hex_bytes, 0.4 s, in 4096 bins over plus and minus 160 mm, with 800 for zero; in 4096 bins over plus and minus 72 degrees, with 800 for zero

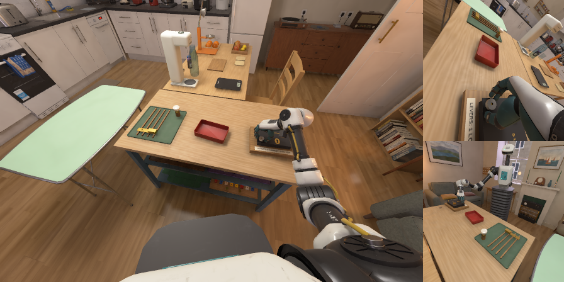R 273 585 484, 1 100 0, -76 1 65, 32, tips 15 23 124, 24 70 125, 6 70 125, -10 41 62, -22 39 56. Base. Head -8 49. Camera 1425, 0 78 62, 100 0 0

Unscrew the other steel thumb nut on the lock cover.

801801806801805CFAA898008008008008008008008008008017FE81F8047FF81A800800800800800
